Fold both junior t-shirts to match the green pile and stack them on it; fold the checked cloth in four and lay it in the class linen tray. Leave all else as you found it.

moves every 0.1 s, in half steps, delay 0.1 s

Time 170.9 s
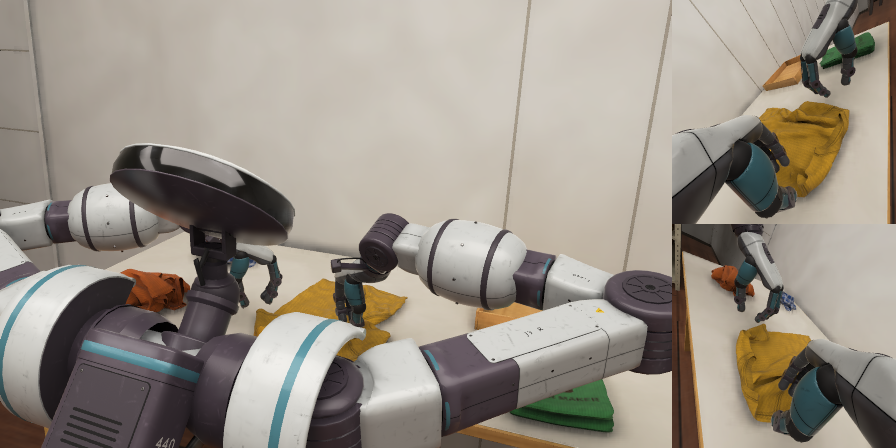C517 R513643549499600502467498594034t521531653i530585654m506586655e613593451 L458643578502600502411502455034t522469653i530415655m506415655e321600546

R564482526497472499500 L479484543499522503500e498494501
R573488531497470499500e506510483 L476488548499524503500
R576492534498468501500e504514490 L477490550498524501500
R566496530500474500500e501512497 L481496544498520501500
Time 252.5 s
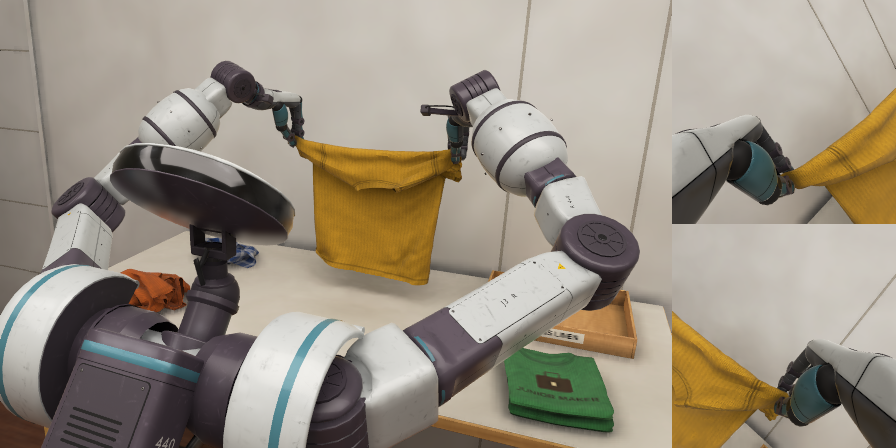C517 R575565617507591541515459590000t523548654i531569655m506562655e600579474 L475564662526591533444542429000t522457654i531437655m506437655e369593573

hold
hold
hold
hold
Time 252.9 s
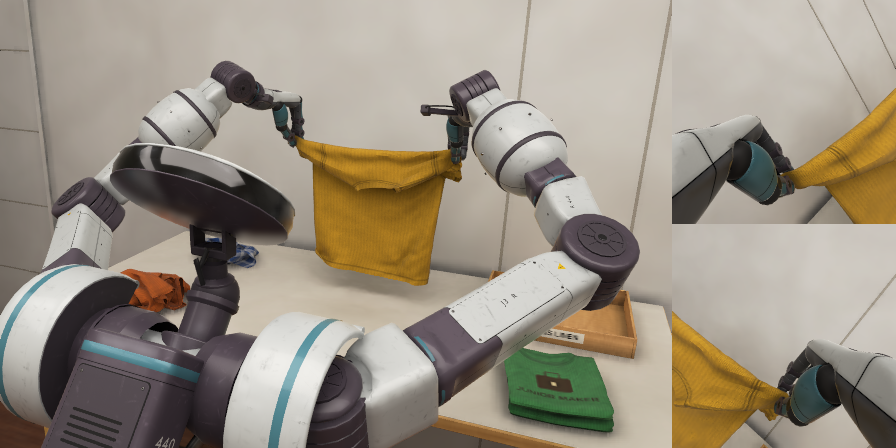C517 R575565617507591541515459590000t523548654i531569655m506562655e600579474 L475564662526591533444542429000t522457654i531437655m506437655e369593573

hold
hold
hold
hold
hold
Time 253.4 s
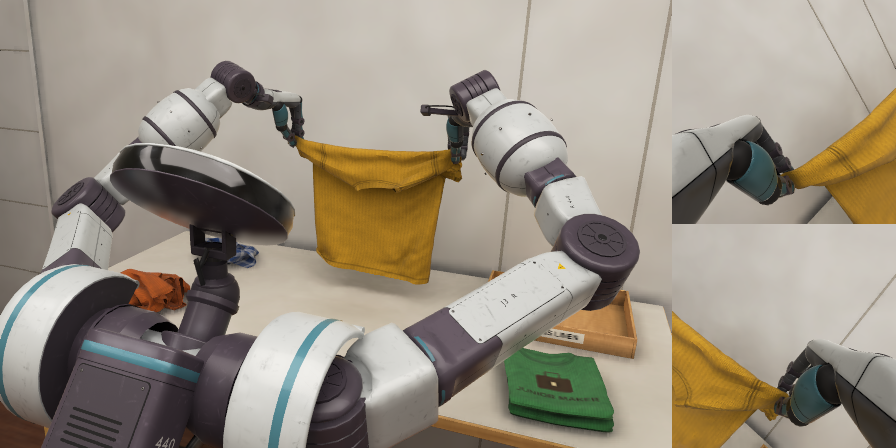C517 R575565617507591541515459590000t523548654i531569655m506562655e600579474 L475564662526591533444542429000t522457654i531437655m506437655e369593573

hold
hold
hold
hold
R480450456 L478452455
